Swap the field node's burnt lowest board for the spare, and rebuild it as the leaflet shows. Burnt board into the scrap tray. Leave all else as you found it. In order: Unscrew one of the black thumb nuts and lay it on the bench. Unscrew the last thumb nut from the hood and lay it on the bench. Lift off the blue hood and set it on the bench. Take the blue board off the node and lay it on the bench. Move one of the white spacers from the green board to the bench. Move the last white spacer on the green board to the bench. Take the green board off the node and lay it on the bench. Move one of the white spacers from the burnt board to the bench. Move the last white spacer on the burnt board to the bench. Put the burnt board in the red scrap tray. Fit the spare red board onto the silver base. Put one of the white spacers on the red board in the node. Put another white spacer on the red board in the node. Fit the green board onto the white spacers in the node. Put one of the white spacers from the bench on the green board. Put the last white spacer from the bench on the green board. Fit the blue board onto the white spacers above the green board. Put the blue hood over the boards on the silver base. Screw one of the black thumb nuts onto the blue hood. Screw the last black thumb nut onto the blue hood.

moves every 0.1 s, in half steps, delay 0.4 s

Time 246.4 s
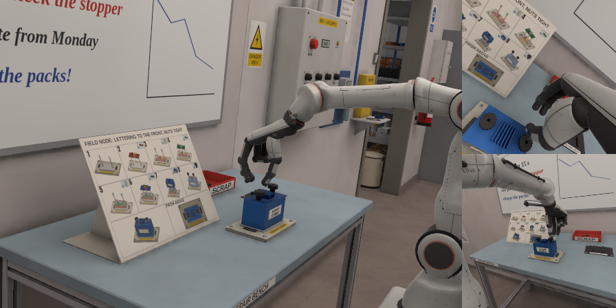C512 R531598624500600500415500552031t525545675i533597678m509597678r486557594l470556584e648526551

R466502465t508493501
R456502489t510500501
R456500513t509506500
R471500535t505510499
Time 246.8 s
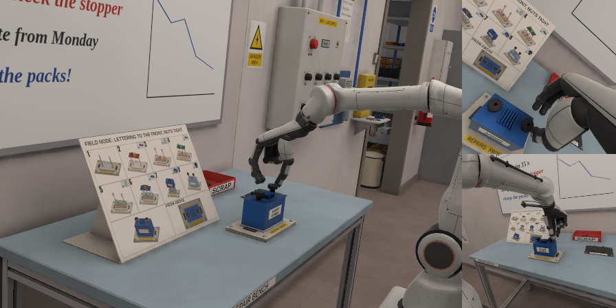C512 R537597617500600501415499552040t512535676i533597678m509597678r486557594l470556584e654527547

R490500546t500512498
R516498545t496510498
R536498538t490507499
R548498513t489500500
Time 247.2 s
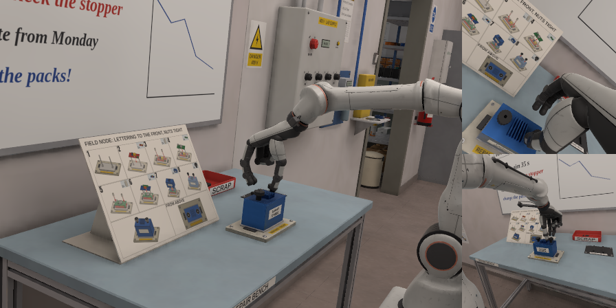C512 R528598616501600500415501552049t526527678i533597678m509597678r486557594l470556584e647526552

R546500485t491495501
R531498464t495491502
R511498453t499489502
R485500457t504490502
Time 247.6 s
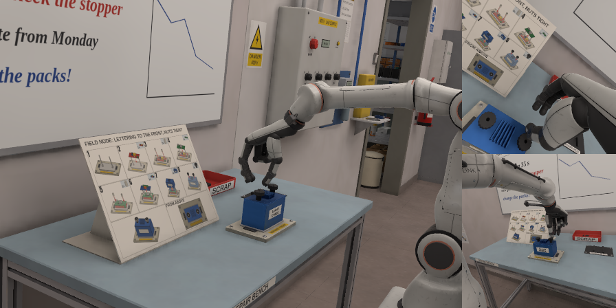C512 R531598624500600500415500552031t525545675i533597678m509597678r486557594l470556584e648526551

R466502468t508493502
R455504492t510499501
R454504515t509505500
R472502536t505509499
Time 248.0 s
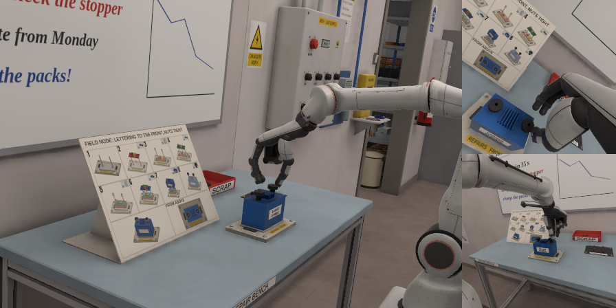C512 R536597617500600501415499552040t512535676i533597678m509597678r486557594l470556584e654527547

R492500549t501511499
R519498545t496510499
R538498534t490507499
R549498508t489500500
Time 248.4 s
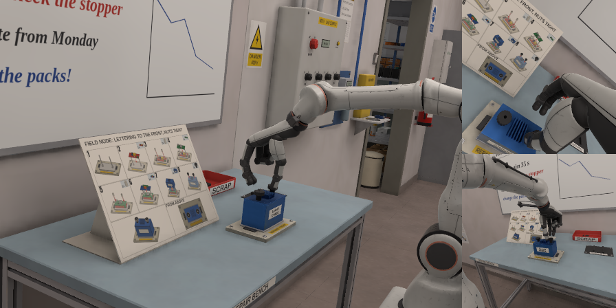C512 R528598616501600500415501552049t526527678i533597678m509597678r486557594l470556584e647526552

R545500484t491494501
R531500464t494490502
R513502455t499488502
R512502460t503489502
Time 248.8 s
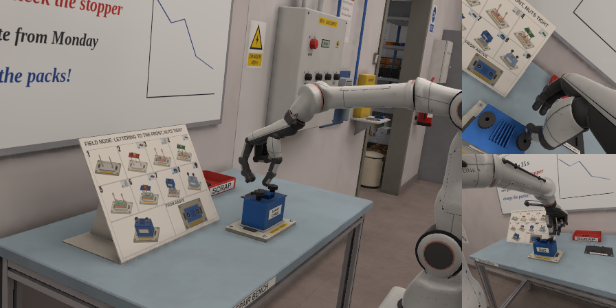C512 R532598624500600500415500552030t526546675i533597678m509597678r486557594l470556584e648526551

R518504473t507491501
R515502490t505497501
Rt503502500
hold
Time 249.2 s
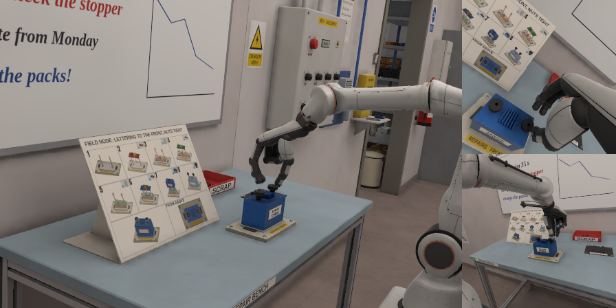C512 R537597617500600501415499552039t513537676i533597678m509597678r486557594l470556584e655527546

Rt501503500
Rt500504500i500498501m500497500
Rt500506500i500496501m500494500
Rt500506500i500495500
